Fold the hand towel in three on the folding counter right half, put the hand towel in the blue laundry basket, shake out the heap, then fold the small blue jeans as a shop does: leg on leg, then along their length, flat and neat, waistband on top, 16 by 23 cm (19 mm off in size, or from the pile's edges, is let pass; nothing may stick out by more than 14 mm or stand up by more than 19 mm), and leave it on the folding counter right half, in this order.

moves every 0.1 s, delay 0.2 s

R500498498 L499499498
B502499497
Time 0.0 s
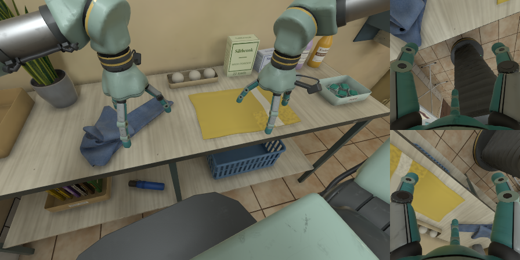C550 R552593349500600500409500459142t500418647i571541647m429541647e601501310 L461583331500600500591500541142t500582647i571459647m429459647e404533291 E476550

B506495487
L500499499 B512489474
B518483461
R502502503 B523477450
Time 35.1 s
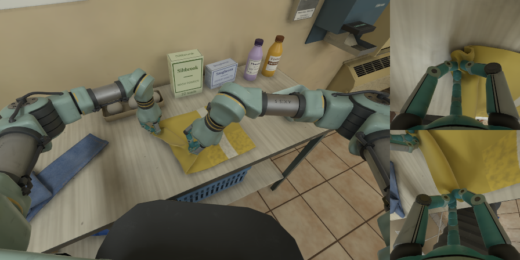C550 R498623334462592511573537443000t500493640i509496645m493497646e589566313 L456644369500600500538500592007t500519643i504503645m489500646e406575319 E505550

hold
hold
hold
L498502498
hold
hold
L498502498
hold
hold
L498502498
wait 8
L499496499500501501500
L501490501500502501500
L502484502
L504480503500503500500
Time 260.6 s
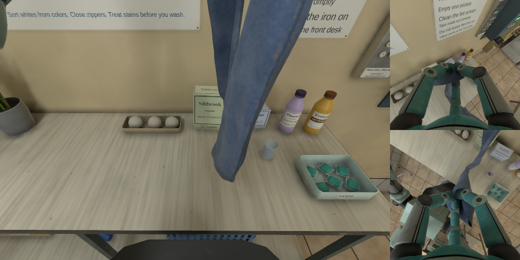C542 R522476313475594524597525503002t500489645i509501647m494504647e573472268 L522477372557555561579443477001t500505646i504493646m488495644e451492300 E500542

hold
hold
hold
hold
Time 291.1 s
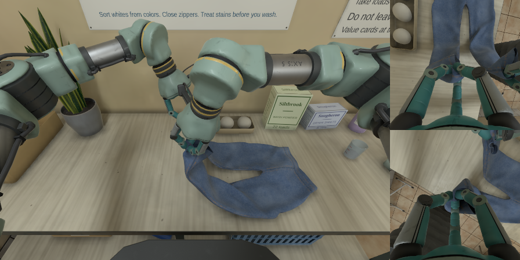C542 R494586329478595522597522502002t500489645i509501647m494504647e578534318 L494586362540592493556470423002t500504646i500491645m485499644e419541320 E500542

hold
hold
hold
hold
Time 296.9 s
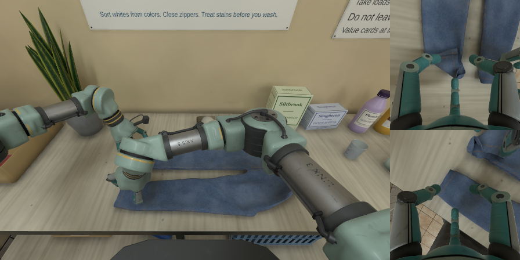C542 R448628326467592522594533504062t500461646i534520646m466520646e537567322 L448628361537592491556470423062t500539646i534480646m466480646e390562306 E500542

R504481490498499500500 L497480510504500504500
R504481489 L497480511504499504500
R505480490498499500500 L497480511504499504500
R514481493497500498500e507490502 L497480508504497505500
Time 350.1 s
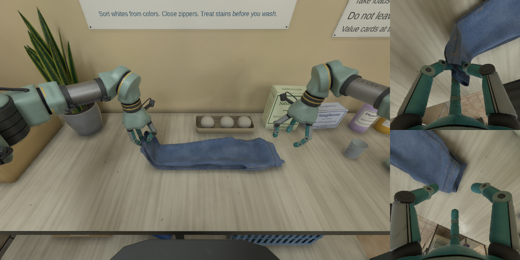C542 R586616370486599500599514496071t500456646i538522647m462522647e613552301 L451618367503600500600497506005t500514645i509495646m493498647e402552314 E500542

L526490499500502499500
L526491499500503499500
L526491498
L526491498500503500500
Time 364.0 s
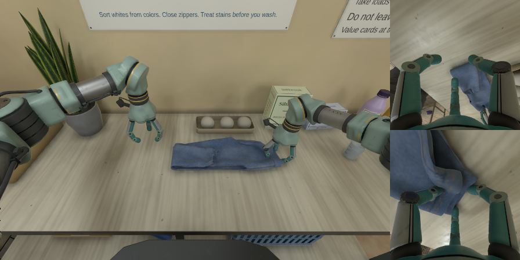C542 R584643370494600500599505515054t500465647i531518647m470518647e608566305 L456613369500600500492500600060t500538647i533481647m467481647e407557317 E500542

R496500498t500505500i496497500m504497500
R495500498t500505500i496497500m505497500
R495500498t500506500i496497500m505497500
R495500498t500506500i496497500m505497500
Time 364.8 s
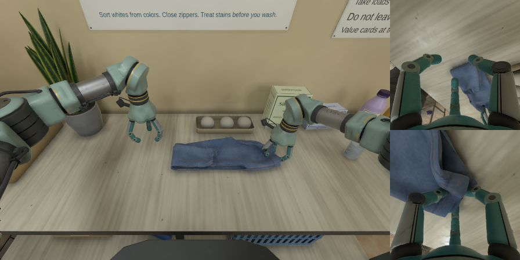C542 R581643370494600500599506515036t500475647i523514647m479513647e608566305 L456613369500600500492500600060t500538647i533481647m467481647e407557317 E500542

R496501498t500507499i495496499m506496499
R495500498i496496500
R495500498t500501500i496496500m505496500
R495501498t500499500i496496500m505496500
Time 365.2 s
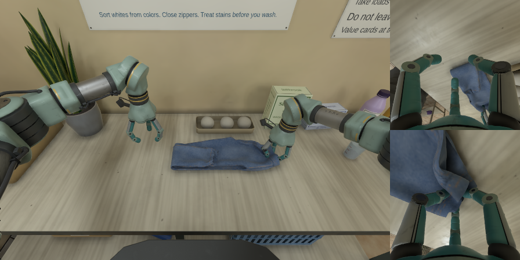C542 R580643370494600500599505515025t500480647i518512647m484510647e607565306 L456613369500600500492500600060t500538647i533481647m467481647e407557317 E500542

R495501498i495496500m505496500
Ri495496500m506495499
Ri495496499m507495498
Ri494496499m507495498
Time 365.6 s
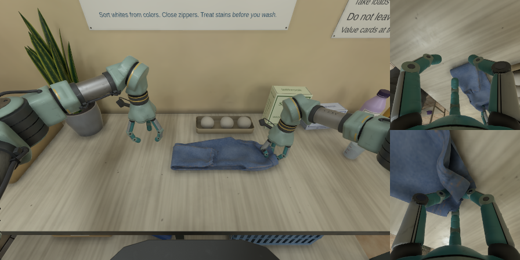C542 R579643370495600500599505515019t500480647i515510647m487509648e607565306 L456613369500600500492500600060t500538647i533481647m467481647e407557317 E500542

Ri494496499m507495498
Rt500503499i495496497m506496497
Rt500510496i486492492m515492491
Rt500517492i479488485m523488484
Rt500518491i477487484m524487482
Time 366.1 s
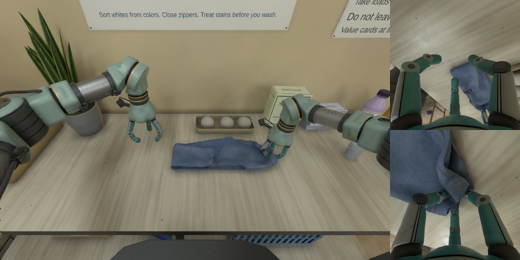C542 R579643370495600500599505515015t500480647i513507648m489506648e607565306 L456613369500600500492500600060t500538647i533481647m467481647e407557317 E500542

R499500498m523487484
Rt500514493i480490487
hold
hold
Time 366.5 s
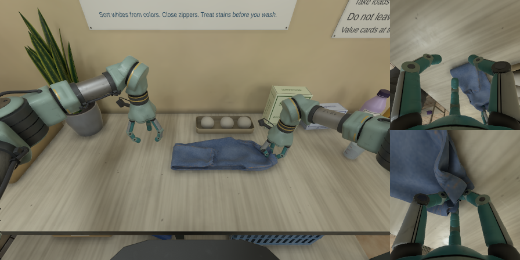C542 R579643370495600500599505515007t500485645i510504645m492504647e607566306 L456613369500600500492500600060t500538647i533481647m467481647e407557317 E500542

R500496498
R501492498
R501488498501500500500
R502486498
R502485498
R503485498501500500500
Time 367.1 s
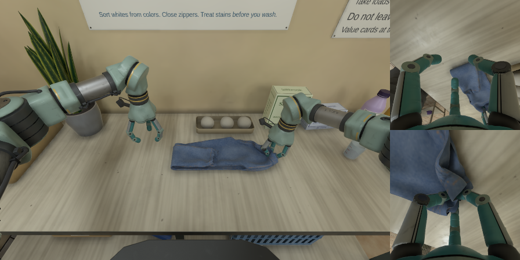C542 R579642370495600501599505515007t500485645i510503645m492504647e607565305 L456613368500600500492500600060t500538647i533481647m467481647e407557317 E500542

R506484498502500500500
R511484498
R515483498502501501500
R516483498502501501500
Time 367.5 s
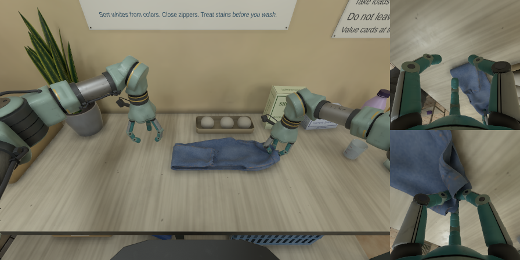C542 R580637369495600502599505515007t500485645i510503645m492504647e609562304 L456613368500600500492500600060t500538647i533481647m467481647e407557317 E500542

R517482498503501501500
R517482498
R517482498502501501500
R517483498502501501500
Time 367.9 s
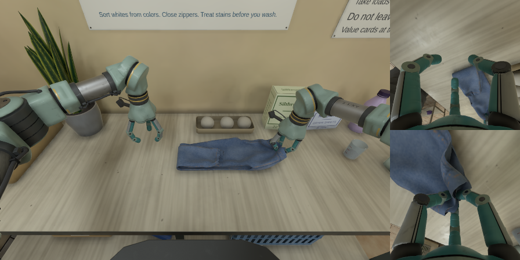C542 R585632369494600505599505515007t500485645i510503645m492504647e613560301 L456613368500600500492500600060t500538647i533481647m467481647e407557317 E500542

R519486498502501500500
R522491498503501499500
R524494498
R525496498503500499500
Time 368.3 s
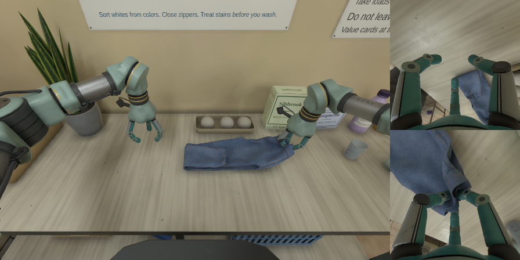C542 R591628369493600507599506514007t500485645i510503645m492504647e616557298 L456613368500600500492500600060t500538647i533481647m467481647e407557317 E500542

R525496499
R525496499502500499500
R525496499502501499500
R525495498503501499500
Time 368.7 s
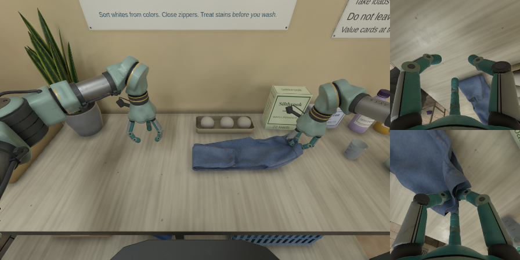C542 R599627369494599509599505514007t500485645i510503645m492504647e619557295 L456613368500600500492500600060t500538647i533481647m467481647e407557317 E500542

R525495498503501499500
R525495498
R525496498502500499500
R524496498502500499500
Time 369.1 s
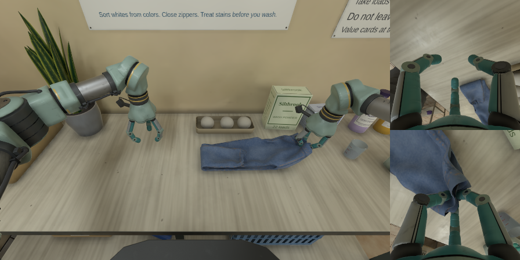C542 R608626369495599512599503513007t500485645i510503645m492504647e622557293 L456613368500600500492500600060t500538647i533481647m467481647e407557317 E500542

R524496498503501499500
R523496498503501499500
R517496498
hold
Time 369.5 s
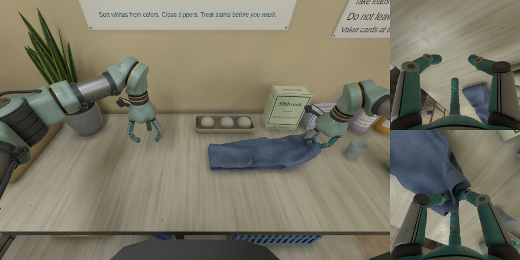C542 R616626369496599514599502512007t500485645i510503645m492504647e624557290 L456613369500600500492500600060t500538647i533481647m467481647e407557317 E500542

hold
hold
hold
hold
hold
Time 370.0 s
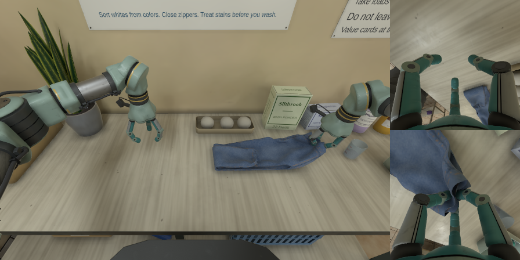C542 R619625369496599516599502512007t500485645i510503645m492504647e625557289 L456613369500600500492500600060t500538647i533481647m467481647e407557317 E500542

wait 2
R493494498500500499500
R487490498499501498500
R482487499
R480486499499501498500
R480486499499501498500
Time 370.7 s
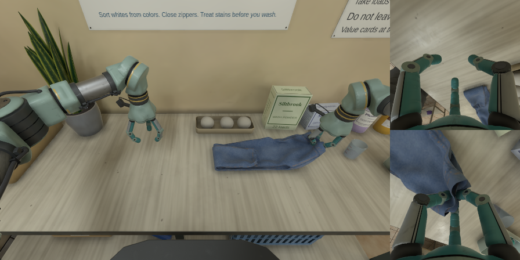C542 R617624369497599515599501512007t500485645i510503645m492504647e624556289 L456613369500600500492500600060t500538647i533481647m467481647e407557317 E500542

R480486499499501498500
R478484499499501498500
R476483498499502497500
R474481498498502497500
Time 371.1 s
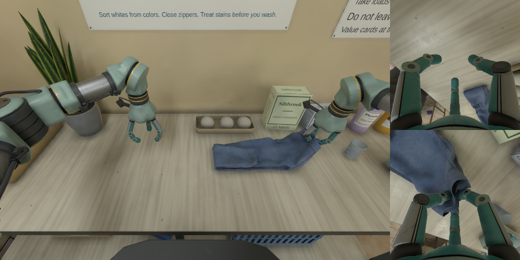C542 R612620369500599514599499511007t500485645i510503645m492504647e624554291 L456613369500600500492500600060t500538647i533481647m467481647e407557317 E500542

R473480498498502496500
R472480499498502496500
R473480499499502496500
R473480499499502496500
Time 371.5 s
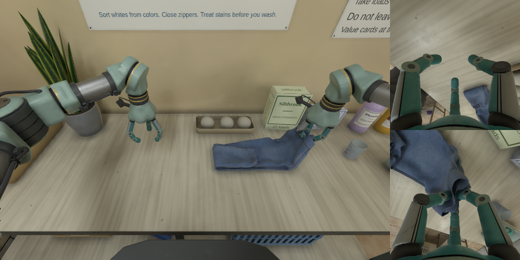C542 R604615369504599512600495508007t500485645i510503645m492504647e621550293 L456613369500600500492500600060t500538647i533481647m467481647e407557317 E500542

R473481499499501496500
R471483498498502496500
R469486498498503496500
R468489498499503496500
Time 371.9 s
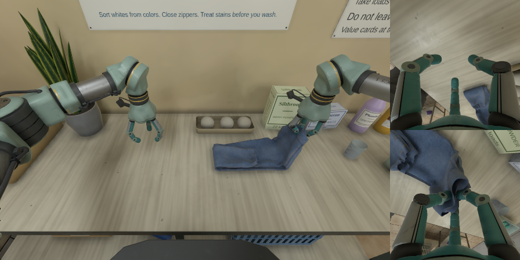C542 R596609369508599511599491507007t500485645i510503645m492504647e618546296 L456613368500600500492500600060t500538647i533481647m467481647e407557317 E500542

R468490498499503496500
R467490498499503496500
R467490498499503496500
R467490498499504495500
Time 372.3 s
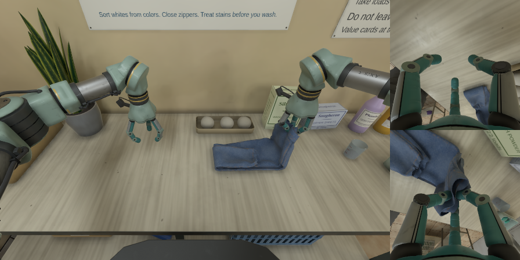C542 R586606369513599509599487504007t500485645i510503645m492504647e613543300 L456613368500600500492500600060t500538647i533481647m467481647e407557317 E500542

R468491498499504495500
R468495498499504495500e474500518
R469500498499503496500e474503518
R469505498500503496500
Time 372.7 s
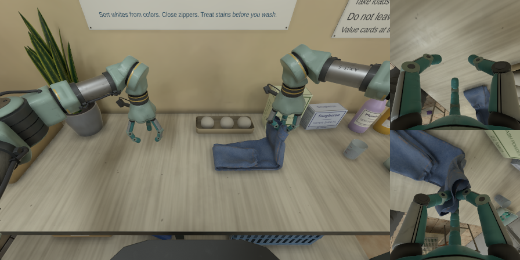C542 R576603369518598507598482500007t500485644i510503645m492504647e606540305 L456613368500600500492500600060t500538647i533481647m467481647e407557317 E500542

R469506498500503496500
R470506498500503496500
R470506498500503495500
R470506498500503495500
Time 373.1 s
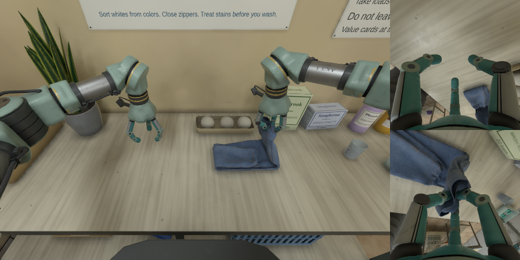C542 R567605369523597506597477496007t500486644i510503645m492504647e599540310 L456613368500600500492500600060t500538647i533481647m467481647e407557317 E500542

R470507498500503495500
R472509498500503496500
R475512499500503496500
R478514499501503496500
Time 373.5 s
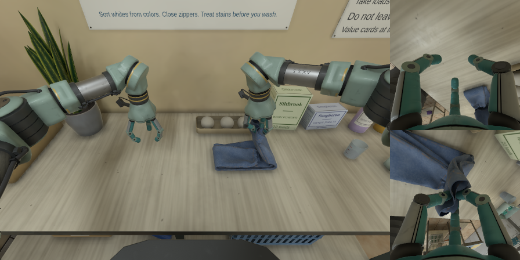C542 R557607368529596505596472493007t500486644i510503645m492505647e591541315 L456613368500600500492500600060t500538647i533481647m467481647e407557317 E500542

R478515499501503495500
R479515498501503495500
R479515498500502495500
R479515498500502496500
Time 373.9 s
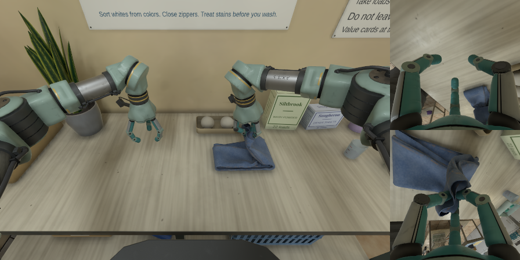C542 R550612368533594504594467490007t500486644i510503645m492505647e583543318 L456613368500600500492500600060t500538647i533481647m467481647e407557317 E500542

R479515499500502496500
R482515499500502496500
R486514498
R489514498500501497500
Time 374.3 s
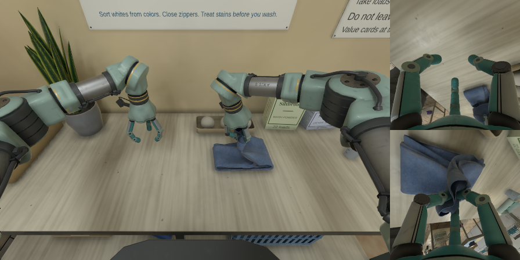C542 R544617368538592503592462488007t500486644i510503645m492505647e575546321 L456613368500600500492500600060t500538647i533481647m467481647e407557317 E500542

R490514498500501497500
R490514498500501497500
R490513499500501497500
R491513499500501497500
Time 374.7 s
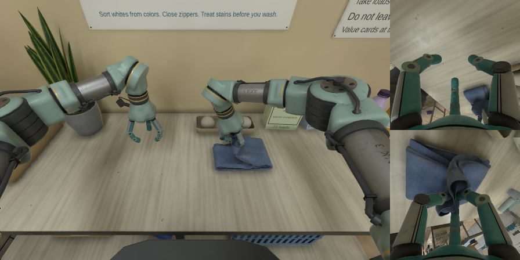C542 R540622368542591502590459487007t500486644i510503645m492505647e569549323 L456613368500600500492500600060t500538647i533481647m467481647e407557317 E500542

R491513498500501497500
R494510498
hold
hold
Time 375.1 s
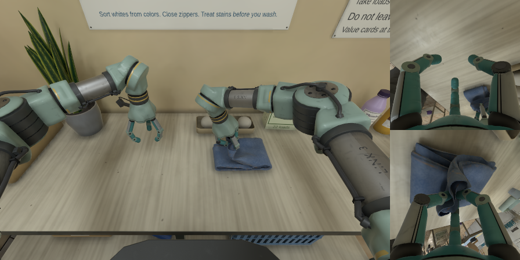C542 R537627368545589502589456486007t500486644i510503645m492505647e563552324 L456613368500600500492500600060t500538647i533481647m467481647e407557317 E500542

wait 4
R501499499
hold
R502499499
hold
hold
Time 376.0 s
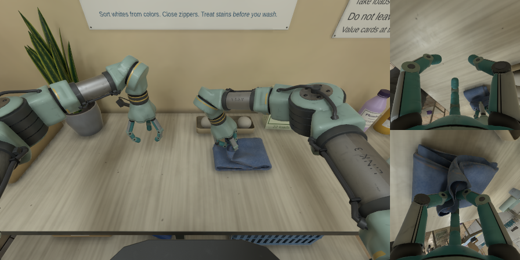C542 R536628368545589502588455485007t500486644i510503645m492505647e562554324 L456613368500600500492500600060t500538647i533481647m467481647e407557317 E500542

hold
R499502498500500498500
R498506498499500496500
R497510498499500495500
R497511499499500495500
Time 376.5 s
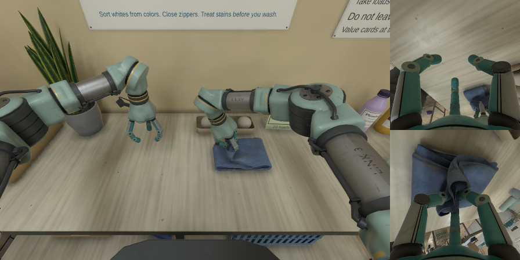C542 R536629368546589502588455485007t500486644i510503645m492505647e561554324 L456613368500600500492500600060t500538647i533481647m467481647e407557317 E500542

R498511499499500495500
R498510499500500495500
R499507499
hold
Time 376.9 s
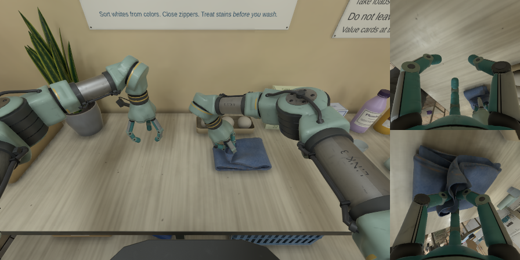C542 R536632368551586500585450486007t500486644i510503645m492505647e556556324 L456613368500600500492500600060t500538647i533481647m467481647e407557317 E500542

hold
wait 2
R501499498
Rt500512494m521487484
R500499498500500501500t500503497i490497493m511494491
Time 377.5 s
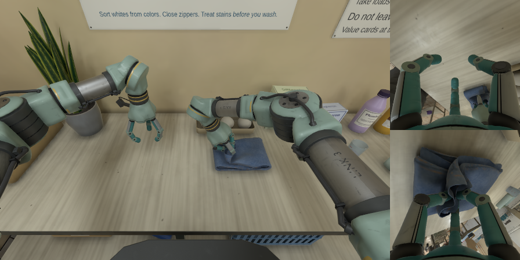C542 R535634369553585500584448486007t500486644i510503645m492505647e553558324 L456613368500600500492500600060t500538647i533481647m467481647e407557317 E500542

R499498499500500502500t500486501i510509500m489506498
R498497499500500503500t500475502i523517501m474515500
R497496498500500503500t500474502i526518502m472516500
R496496498500500505500t500482501m473515500
R494495498500500506500t500494501i510505501m481510499
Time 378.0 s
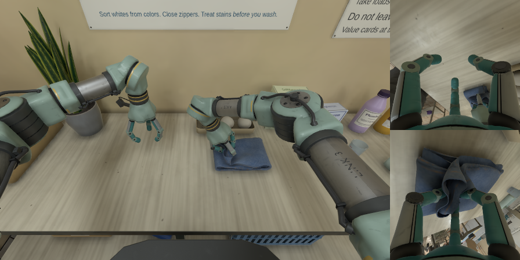C542 R535634369551586500585449486037t500469646i522512646m479512646e554558324 L456613368500600500492500600060t500538647i533481647m467481647e407557317 E500542

R492496498500500508500i503501501m487507499
R491495498500500508500i499499500m495502500
R491496499500500509500t500505499i492495498m510494500e506507500
R491496499500500509500t500510497i485491496m519489498
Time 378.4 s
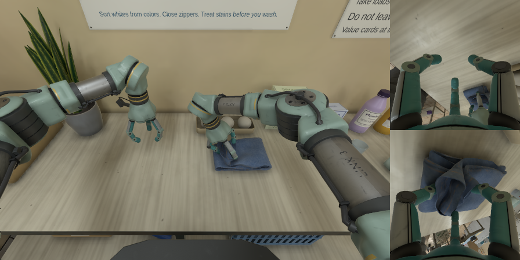C542 R532633368546589500588455486072t500459647i536521647m457525645e556557324 L456613368500600500492500600060t500538647i533481647m467481647e407557317 E500542

R491497498500500509500t500513497i483490495m522487497
R489497498500500510500t500509499i490494498m514492498
R489498498500500511500i496498500m506497500
R488498499500500511500i500500502m500500501
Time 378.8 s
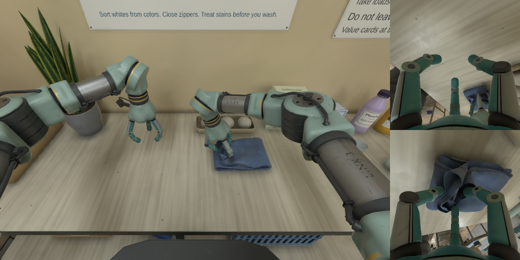C542 R529632368537593500592464486040t500469644i521512643m475515644e559558324 L456613368500600500492500600060t500538647i533481647m467481647e407557317 E500542

R488498499500500511500t500501501i501501502m498501502
R488497499500500511500t500500501i501501502
R489497498500500511500t500494501i509506502m493504502
R489497498500500511500t500487501i515509502m488507502
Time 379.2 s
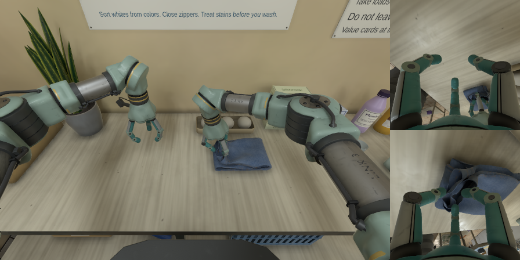C542 R524632368526597500596475486036t500472645i520512645m477514645e562560324 L456613368500600500492500600060t500538647i533481647m467481647e407557317 E500542

R488498498500500510500i514508501
R488499498500500509500
R488499499500500508500
R488498499500500507500
